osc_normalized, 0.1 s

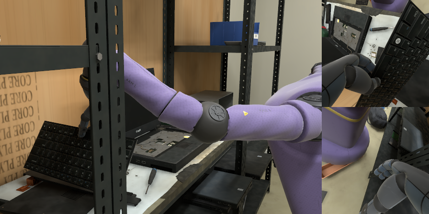R 282 -396 548, -11 -36 -93, 30 88 -38, 83, tips 17 -11 104, 26 92 107, 7 92 107. L 627 614 892, 44 46 -77, 6 84 54, 0, tips 18 -42 102, 26 -56 105, 7 -56 105. Camera 116 1138 1100, 48 -86 -20, -87 -49 0

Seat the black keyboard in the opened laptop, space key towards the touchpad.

[-0.003, -0.003, -0.002, 0.000, 0.000, 0.000, -1.00, 0.000, 0.000, 0.000, 0.000, 0.000, 0.000, 0.000, 0.000, 0.000, -0.078, -0.073, 0.016, 0.017, -0.002, -0.099, 1.00, 0.000, 0.000, 0.000, 0.000, 0.000, 0.000, 0.000, 0.000, 0.000]
